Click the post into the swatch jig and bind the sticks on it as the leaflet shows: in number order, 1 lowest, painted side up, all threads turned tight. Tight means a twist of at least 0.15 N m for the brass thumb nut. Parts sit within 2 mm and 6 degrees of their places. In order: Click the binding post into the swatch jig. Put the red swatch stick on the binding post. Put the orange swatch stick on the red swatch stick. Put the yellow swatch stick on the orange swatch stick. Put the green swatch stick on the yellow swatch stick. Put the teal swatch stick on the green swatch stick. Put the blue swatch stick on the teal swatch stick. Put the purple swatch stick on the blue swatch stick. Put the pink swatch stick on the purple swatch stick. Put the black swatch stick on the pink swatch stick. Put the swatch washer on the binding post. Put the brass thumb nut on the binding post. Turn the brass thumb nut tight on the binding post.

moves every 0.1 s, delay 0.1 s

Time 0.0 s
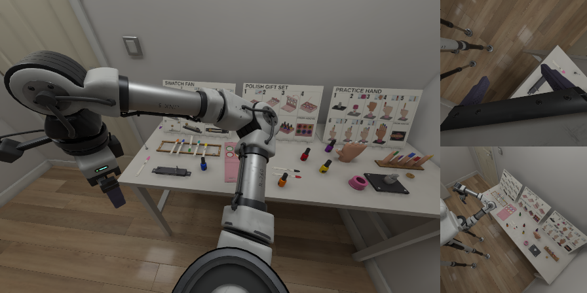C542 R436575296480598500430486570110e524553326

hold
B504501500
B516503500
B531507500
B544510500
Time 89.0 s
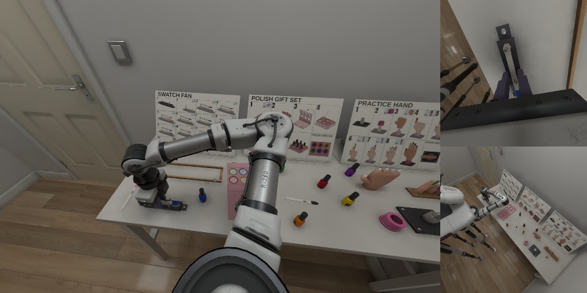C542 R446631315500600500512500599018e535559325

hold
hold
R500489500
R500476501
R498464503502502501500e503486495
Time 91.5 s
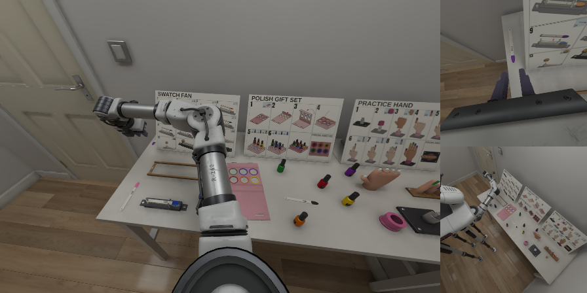C542 R408611393503585553600501492024e492556329

R499534518503504499500
R501525513
R501516509
R500508504
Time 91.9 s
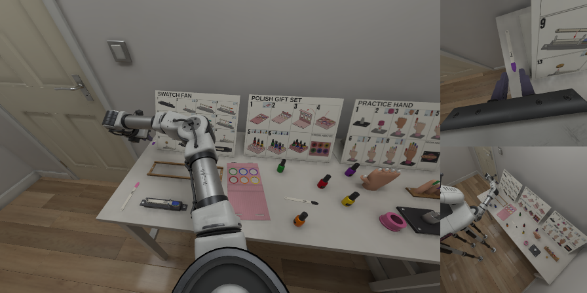C542 R408624400508583556599500486024e484564330

hold
R500501500
hold
hold
R500506504
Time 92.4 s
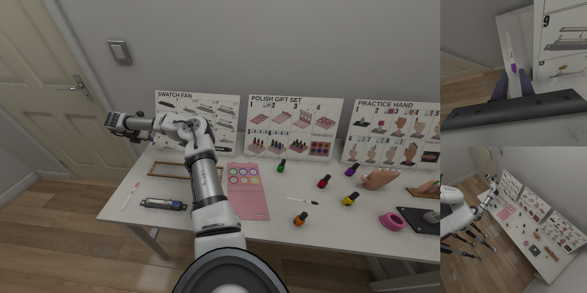C542 R408625401508583556599500486024e484565330

R501511509500500500497
R501515513
R501516514
R501516511
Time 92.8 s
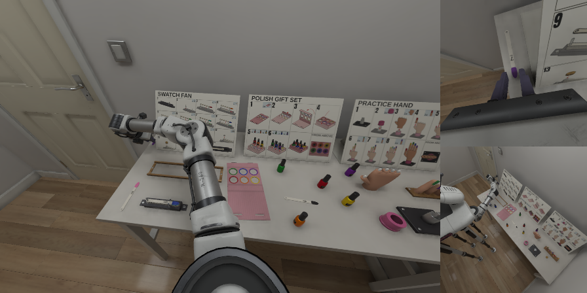C542 R408630405508583556599500486024e482568330

R501512508
R501508506
R500504504
R500502502
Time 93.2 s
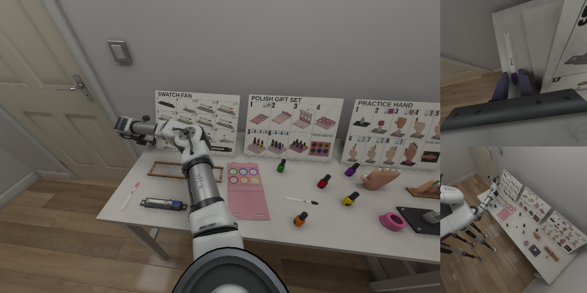C542 R409635408508583556599500486021e480572330

hold
R501502501501500500479
hold
hold
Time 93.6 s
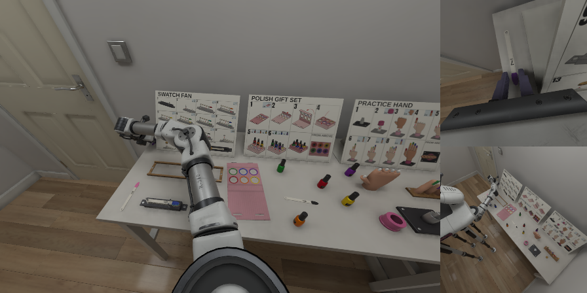C542 R408635408508582557599500486021e480572330

hold
hold
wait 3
R499500499
R499497497
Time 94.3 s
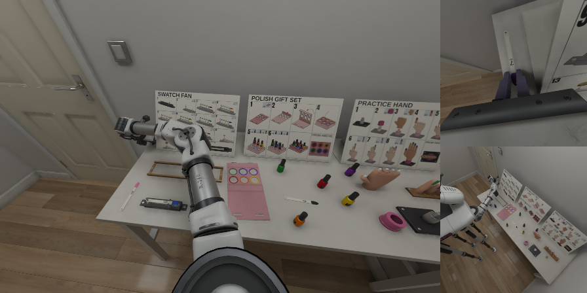C542 R409635408508582557599500486013e480572330

R499493490
R499489481
R498490473
R498492468
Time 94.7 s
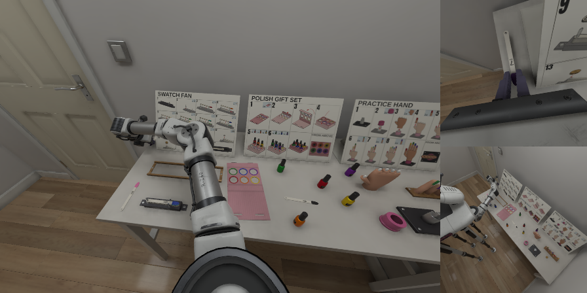C542 R408632402507582557599500486013e483569330

R498495462
R499498458
R500500456499501499500
R500500455
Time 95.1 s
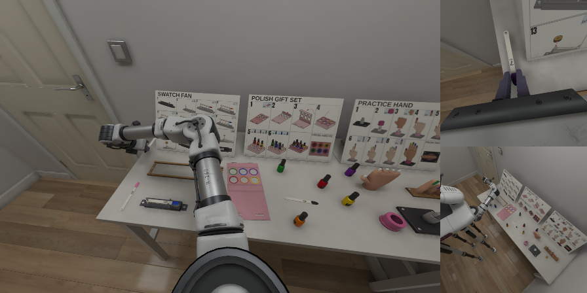C542 R407630385507582557599501486013e488564331

R500500455
R500501457
R499505464
R499508471
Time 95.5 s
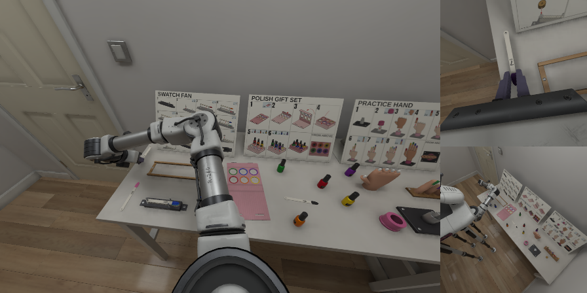C542 R407630367508582557599500486013e489561330

R499510480
R499511487
R499509493
R499506498
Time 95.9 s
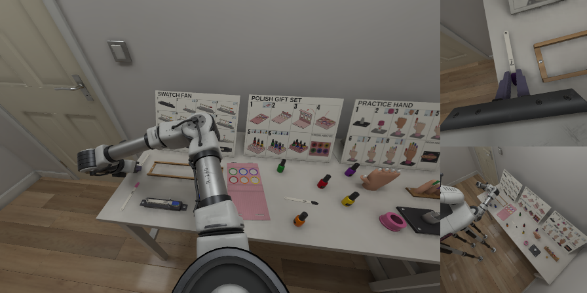C542 R406634358508582556599500486013e488562330

R500503500
R500502500
hold
hold
R500502500500500500515
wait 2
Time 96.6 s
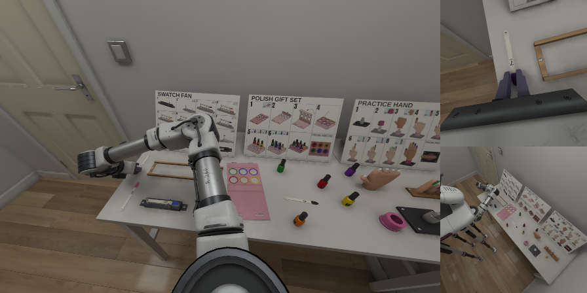C542 R406635358508582557599500485013e487563330

hold
hold
hold
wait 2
R502497502498500500500
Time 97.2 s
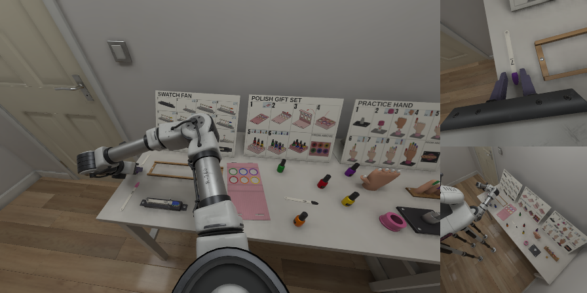C542 R405635358508582557599500486027e487563330

R502492503495500500503
R501488506492500501500
R501489508488500502504
R501492510485500502500
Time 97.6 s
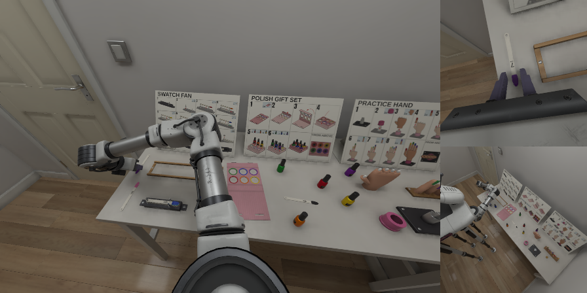C542 R406632360507586551599500486028e489562330

R501493511483500502503
R501493512482500502500
R501493511482500502500
R501493510483500503500
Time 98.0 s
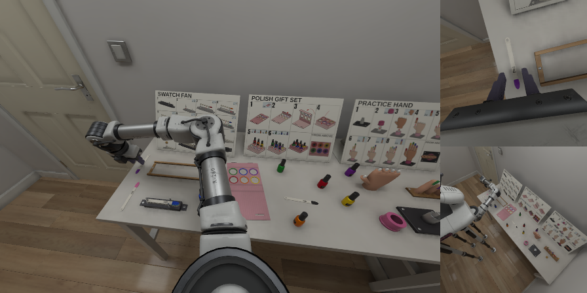C542 R407628364504596528599500486035e492565331

R501493510484500503503
R501495509487500502500
R500496506491500501500
R501498503495500500500
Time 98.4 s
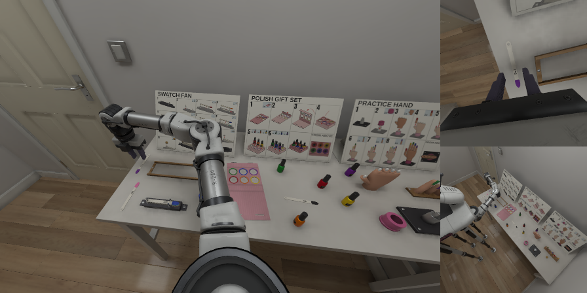C542 R407626369500600505599500486038e490568332

hold
hold
hold
R500509501500500500485
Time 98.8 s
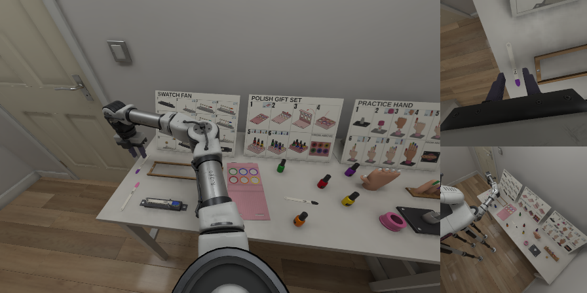C542 R407625369500600500599500486038e489569332

R500519501500501500482
R500523501
R501521500
R501516500
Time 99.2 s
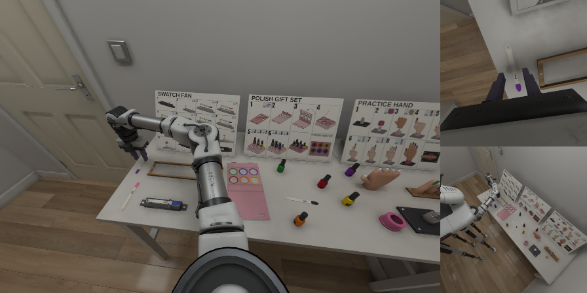C542 R408632370500600500599500485038e489572332

R500509500
R500504500
hold
hold
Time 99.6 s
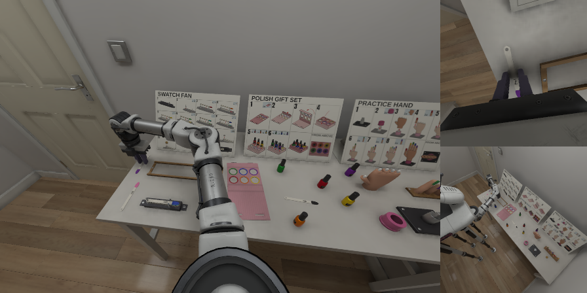C542 R408636370500600500599500485020e489575332

R500500500500500500480
hold
hold
hold
hold
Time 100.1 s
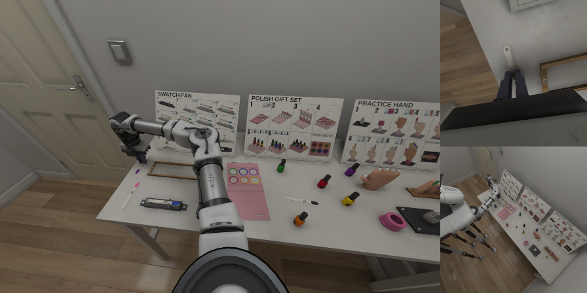C542 R408636370500600500599500485009e489575332

hold
R500498500
R500495500
R500488500
R500479500
R500473500
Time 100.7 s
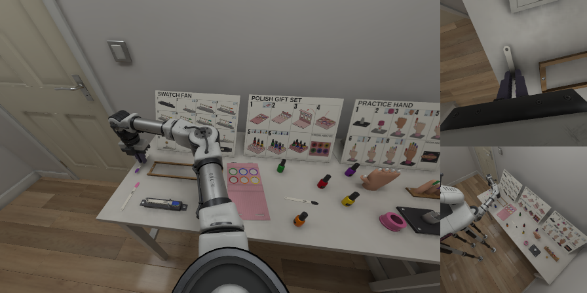C542 R408634370500600500599500485009e489573332

R500472500
R500478500
R499488500
R500495500
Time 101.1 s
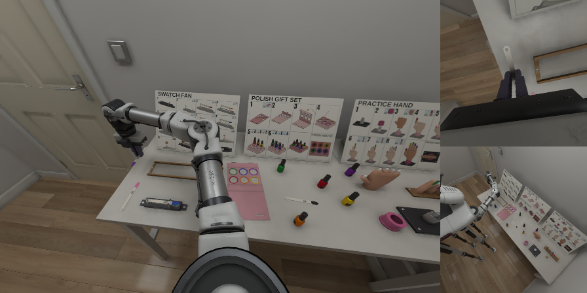C542 R408623370500600500599500485009e489568331

R500498500
hold
hold
R502488498502497502500
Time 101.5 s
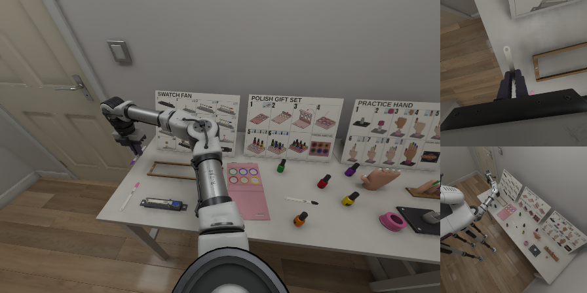C542 R408621370500600500599500485009e489567331

R504476494505494504500
R508469489509489506500
R512470485513485507500
R515477481515481507500
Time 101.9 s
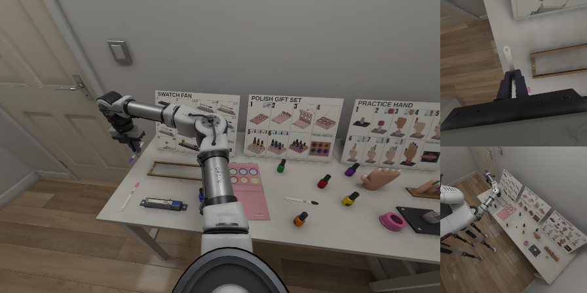C542 R409613367494600508600506495009e497562331

R516484478516479507500
R517492475515478504500
R519496473513477501500
R521498471511476498500
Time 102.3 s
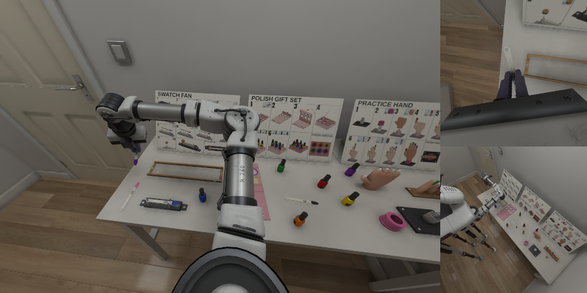C542 R416605357480594528595512527009e516557329

R522500469509475495500
R523501468507475492500e525500493
R524501467504475490500e520499493
R524501467501475488500
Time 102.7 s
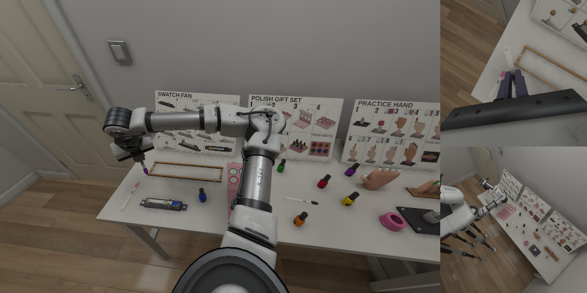C542 R425605344475591533579499562009e530555325

R524502468498475486500
R523503469494476486500
R523506469492478485500
R522512470490478485500
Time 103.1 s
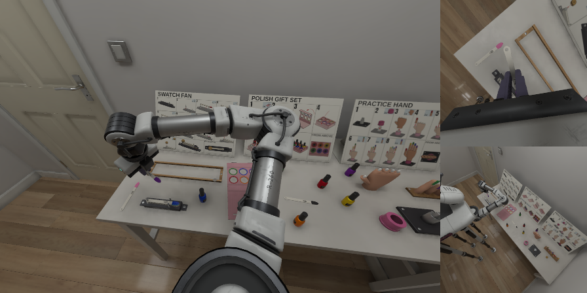C542 R436605329481596523549489586009e536554323

R520518472489479486500
R517526477489483489500
R513531483492488492500
R507528491495493496500
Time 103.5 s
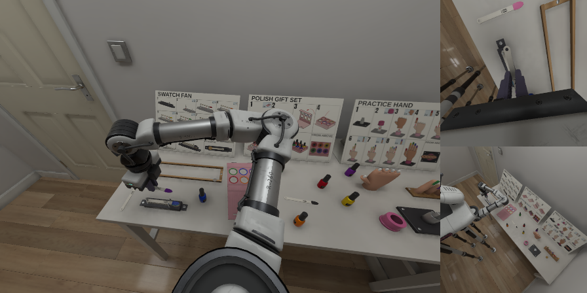C542 R444613317496600505519496598009e536557324

R502522496498497498500
R500512499
R500505500
hold
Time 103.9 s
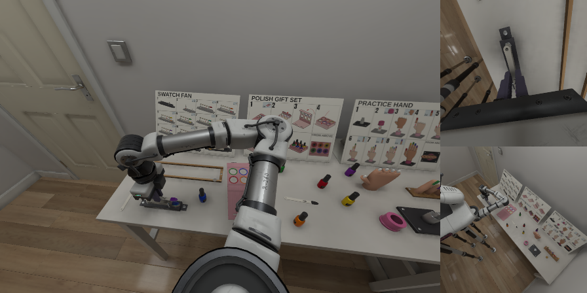C542 R446623315500600500512500599009e535562325

hold
hold
R500502500
R501505499
R501506499
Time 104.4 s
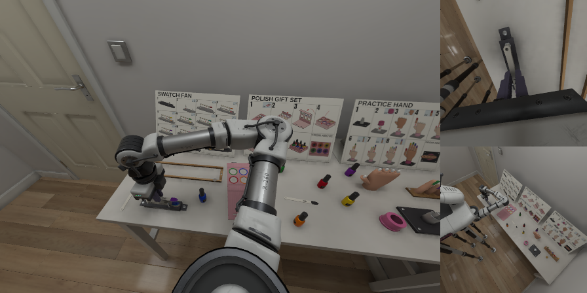C542 R446623315500600501513499599009e535562325

R500505500
R499505500
R500505500
hold
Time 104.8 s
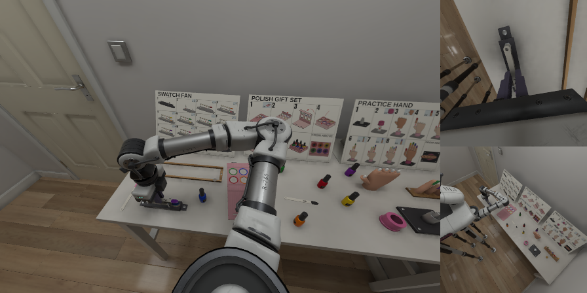C542 R446626315500600500513500599009e535563326

hold
hold
R500502500
R500504500
R500504500
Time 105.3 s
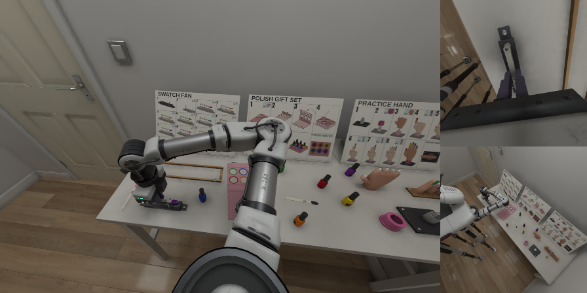C542 R446627315500600501513499599009e535564326

R500503500
R500502500
R499501500
R500502501
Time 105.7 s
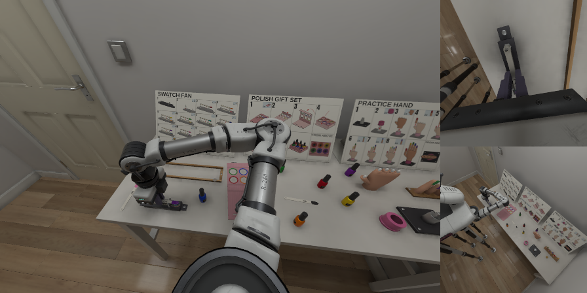C542 R446628315500600501513499599009e535564326

hold
R500501500
R500502499
hold
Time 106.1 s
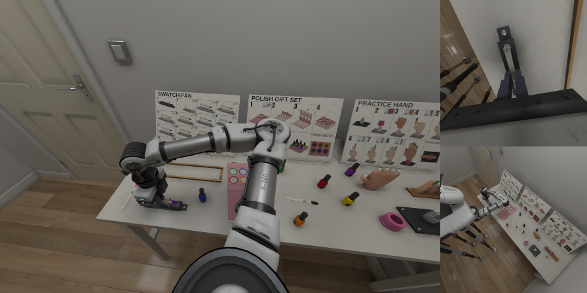C542 R446629315500600500513500599009e535564326

R500501499
R500501501
R501502501
hold
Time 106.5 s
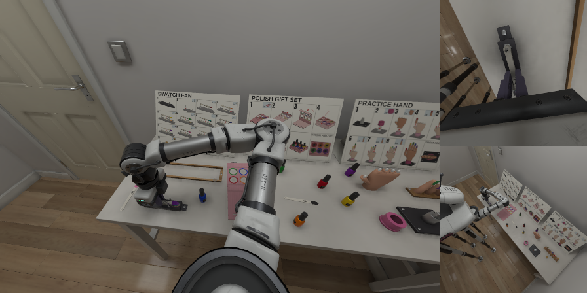C542 R446629315500600501513499599009e535565326

R500502500
hold
hold
R500502500500500500510
R500502500500500500509
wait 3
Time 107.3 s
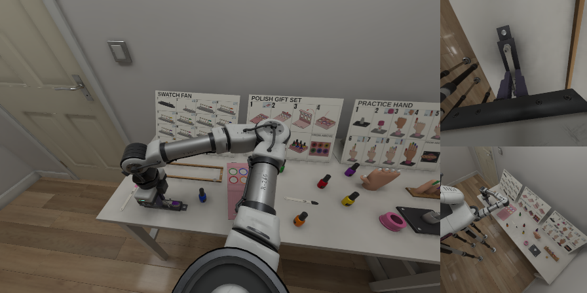C542 R446629315500600501513499599015e535565326

hold
hold
hold
R500489500
R499477500e501494499
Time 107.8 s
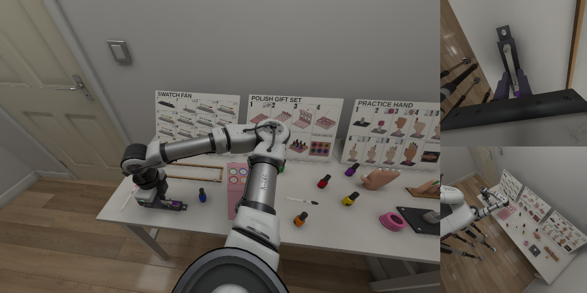C542 R446630315500600501513499599018e535565326

R497468501502496502500e501489497
R493465503505492504500e500484496
R488470505509487505500e499487498
R483478506512483507505
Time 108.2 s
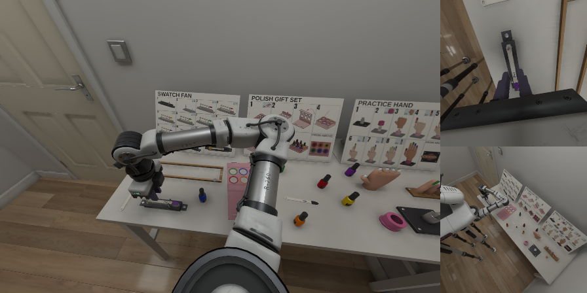C542 R445617315496600504507496600018e536560325

R480487507513480508500
R480493507513478507509
R479496506513477505500
R478498507513477503504
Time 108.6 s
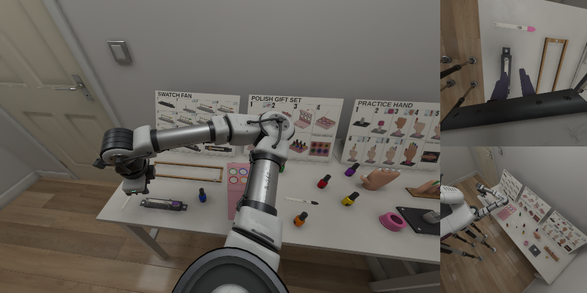C542 R437611318483596520479477595027e534559325

R478499506511476500500
R478499505509475498504
R478500505507475495500
R478501505505476493500
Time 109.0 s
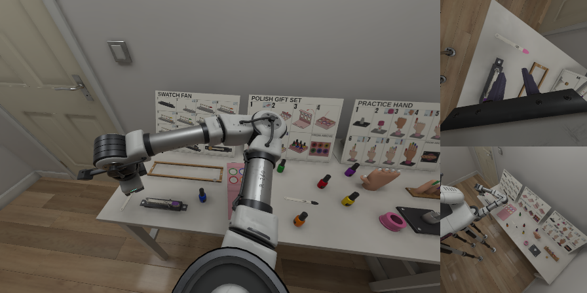C542 R427610321473592528447462576035e530559327

R480501504502476491500
R482501503499476489500
R483502502496477487500
R484505501494478486503
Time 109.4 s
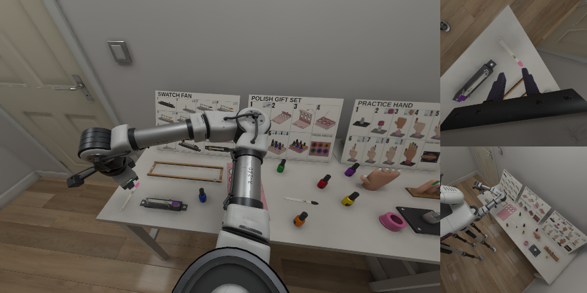C542 R418610323477595521419469550035e519558329

R486510501493480486500
R488515501492481487500
R491521501493485490500
R494526501495490493500
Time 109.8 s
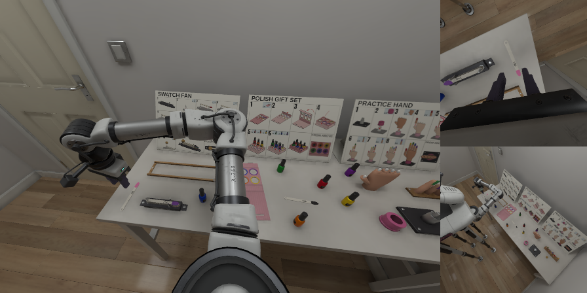C542 R412614324493600506403492523038e505560331

R497524500497495496500
R499518500499498498500
R499510500
R500504500
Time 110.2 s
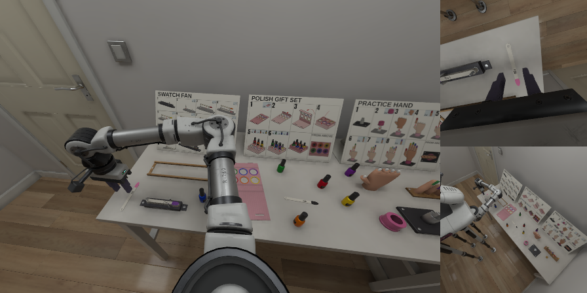C542 R410624324500600500401500514038e499565332

R500501500
hold
hold
R501510501500500500485
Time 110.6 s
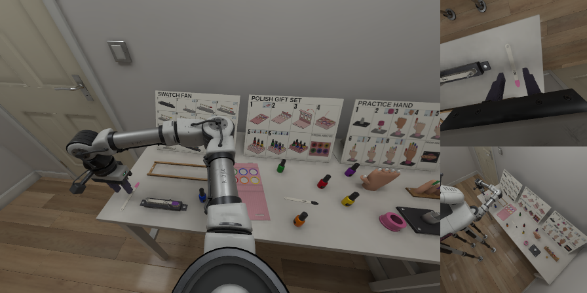C542 R410625324500600500401500514038e499566332

R501519501500500500481
R501523501
R501522501e502516502
R501516500e500512501
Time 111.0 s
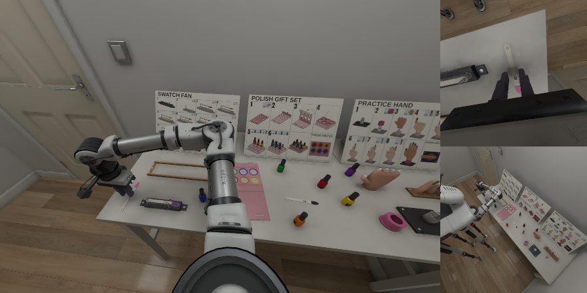C542 R410633324500600500401500514019e499569332

R500510500
R500504500
hold
hold
R500503500500500500481
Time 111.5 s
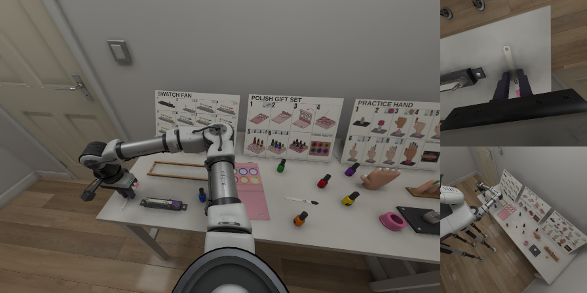C542 R411636324500600500401500514019e500572333

hold
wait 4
R500502500
R500499500
R500494500
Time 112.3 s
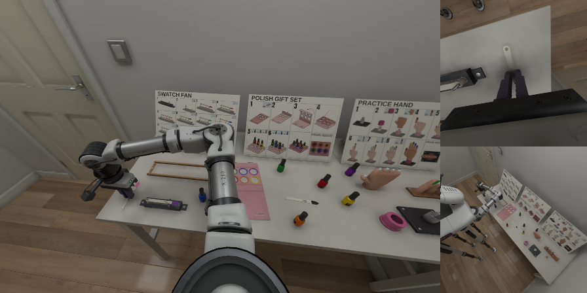C542 R411636324500600500401500514009e500572333

R500484500
R500475500
R500472500
R500475500
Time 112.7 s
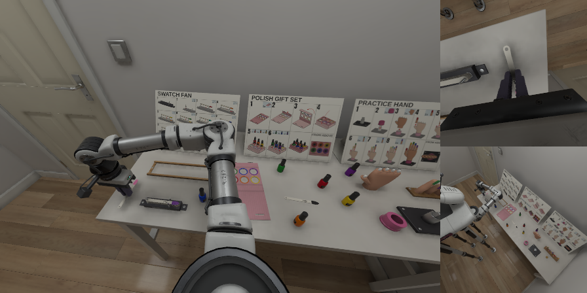C542 R411630324500600500401500514009e500568332

R500483500
R500491500
hold
R500499500
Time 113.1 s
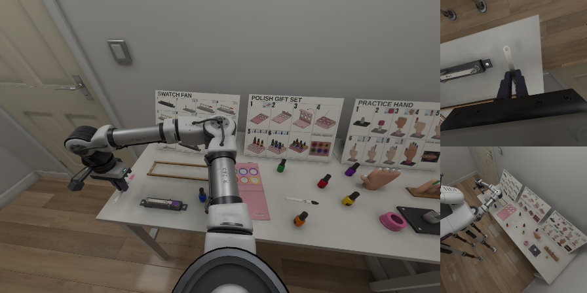C542 R411622324500600500401500514009e500565332

hold
hold
R502491500502503503500
R504481500504507506500
R508477499506512509500
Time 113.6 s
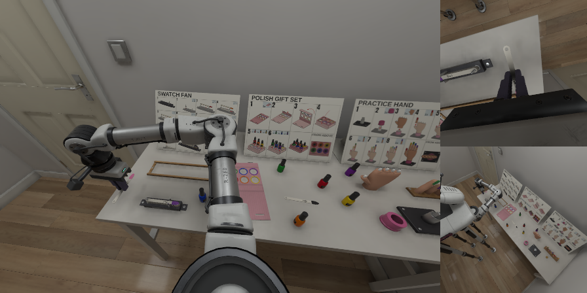C542 R411620324498600501401498516009e501564332

R510479499507516511500
R513484499508519513500
R514490498507521514500
R516494498504522514500
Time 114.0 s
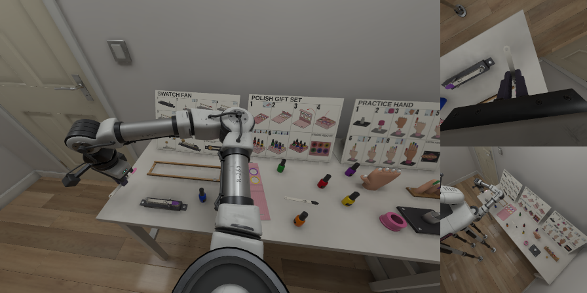C542 R415611324484598514409480536009e513558330

R517497498502523512500
R518499497500524510500e525503496
R520500496497524509500
R521501495494524506500
